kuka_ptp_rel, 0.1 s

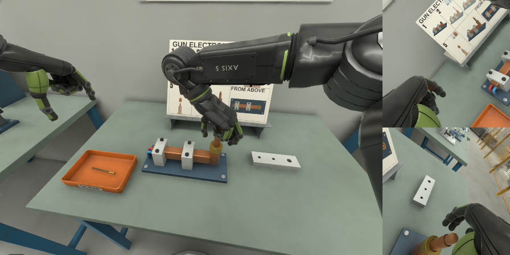R joints 122 -2 -110 79 -59 115 -9, 413 -18 1009, -1 1 -100, -18 -98 0, 61, tips 15 9 124, 24 85 125, 6 85 125, -10 40 66, -21 39 60. L joints 118 82 -70 117 103 -95 22, 354 341 1122, 0 0 -100, -95 30 0, 54, tips 15 1 124, 15 -94 126, 6 -43 74, -10 -41 66, -22 -39 59. Torso joints 333. Base. Head 9 41. Camera 104 16 1309, 74 11 -66, 15 -99 0

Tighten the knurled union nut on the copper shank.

R: PTP_REL {A1 3.91, A2 0.88, A3 -0.96, A4 4.18, A5 -2.08, A6 -3.96, A7 -8.40}
R: GRIP(61.0)
L: PTP_REL {A1 0.07, A2 -0.01, A3 0.06, A4 -0.05, A5 0.06, A6 -0.10, A7 -0.01}
L: GRIP(54.1)
